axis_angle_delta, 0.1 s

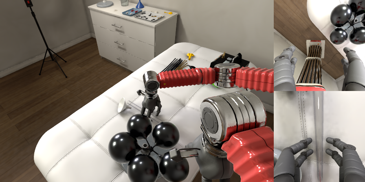R 543 -533 16, 0 1 -100, -70 -72 -1, 37, tips 19 -27 146, 18 26 147, -18 26 147, -18 -27 147. L 463 -89 293, 0 0 -100, 0 -100 0, 126, tips 18 74 147, 18 -74 147, -18 -74 147, -18 74 147. Camera 612 93 759, 0 -75 -67, -100 5 -5

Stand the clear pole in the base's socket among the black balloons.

right position: 0.0 0.0 -0.6; rotation: -0.47 -0.85 0.23 0.1; gripper: 2.9; thumb: 0.0 0.4 0.0; index: 0.0 -0.5 0.0; middle: 0.0 -0.6 0.0; ring: 0.0 0.5 0.0
left position: 0.0 0.0 0.0
